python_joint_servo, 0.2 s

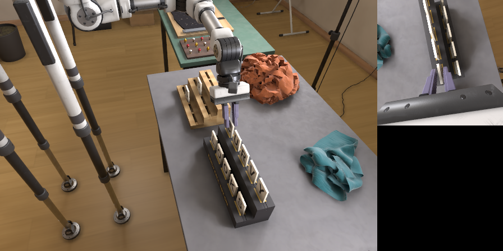R joints -8 89 94 104 91 61 0, 588 -442 129, -5 -42 -91, -99 11 0, 17. Torso joints 639. Base. Camera 270 -933 710, 24 65 -72, 94 -34 0
arm.servo_j([-0.134, 1.561, 1.634, 1.808, 1.590, 1.073, 0.007])
arm.gripper.move(0.017)
torso.move(0.639)
base.move(0.000, 0.000, 0.000)

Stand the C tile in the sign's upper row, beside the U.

arm.servo_j([-0.136, 1.590, 1.599, 1.812, 1.554, 1.100, 0.007])
